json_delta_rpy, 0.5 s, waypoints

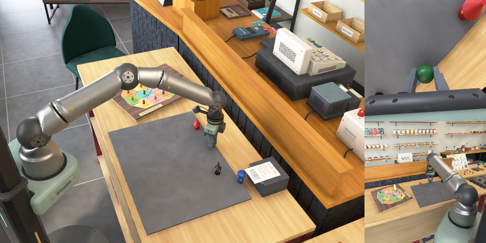R 535 -471 38, 0 0 -100, 99 10 0, 33. Base. Camera -535 -923 1134, 66 37 -65, 50 -87 1

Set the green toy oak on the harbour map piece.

{"arm": {"position": {"x": 0.0, "y": 0.0, "z": 25.0}, "grip": 0.21}, "base": {"forward": -0.1, "left": -0.1, "turn_left": 0.0}}
